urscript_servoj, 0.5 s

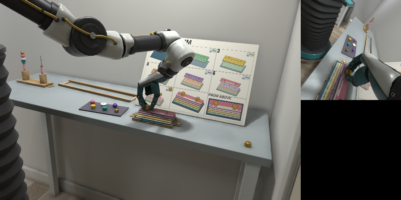R joints 48 19 42 47 -105 -109, 513 -323 45, 0 0 -100, -18 98 0, 12, tips 15 32 124, 23 60 125, 6 58 125, -10 43 56, -22 42 51. Torso joints 416. Base. Camera -158 -829 390, 75 56 -36, 61 -79 4
servoj([0.8379, 0.3321, 0.7322, 0.8203, -1.8355, -1.9053])
rq_move(223)
set_thumb([0.015, 0.032, 0.124])
set_index([0.023, 0.060, 0.125])
set_middle([0.006, 0.058, 0.125])
set_ring([-0.010, 0.043, 0.056])
set_little([-0.022, 0.042, 0.051])
set_torso([0.416])
set_base([0.000, 0.000, 0.0000])

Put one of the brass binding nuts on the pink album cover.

servoj([0.6557, 0.3882, 1.0366, 0.9550, -1.7286, -1.5474])
rq_move(255)
set_thumb([0.016, 0.042, 0.121])
set_index([0.022, 0.055, 0.124])
set_middle([0.006, 0.054, 0.124])
set_little([-0.021, 0.042, 0.051])
set_base([0.000, 0.000, -0.0003])
